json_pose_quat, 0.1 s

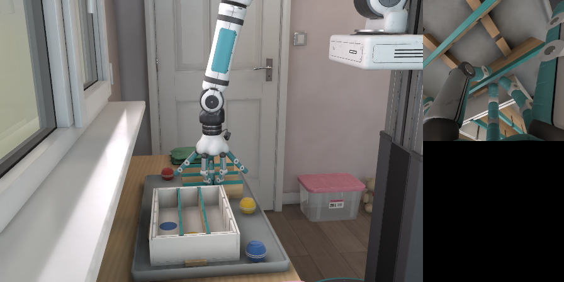R 534 24 806, -1 0 -100, -12 99 0, 20, tips 0 -18 147, 109 -35 133, 10 14 147, -11 15 147, -113 -37 129. Base. Camera 512 1178 1256, 2 -96 -27, -100 -2 -1
{"arm": {"position": [0.534, 0.024, 0.806], "rotation": [0.003, 0.062, -0.998, 0.000], "gripper": 0.020, "thumb": [0.000, -0.018, 0.147], "index": [0.109, -0.035, 0.133], "middle": [0.010, 0.014, 0.147], "ring": [-0.011, 0.015, 0.147], "little": [-0.113, -0.037, 0.129]}, "base": [0.000, 0.000, 0.000]}

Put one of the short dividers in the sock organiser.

{"arm": {"position": [0.534, 0.024, 0.801], "rotation": [0.002, 0.062, -0.998, 0.000], "gripper": 0.010, "thumb": [0.000, -0.013, 0.147], "index": [0.113, -0.036, 0.129], "middle": [0.006, 0.009, 0.147], "ring": [-0.008, 0.012, 0.147]}}
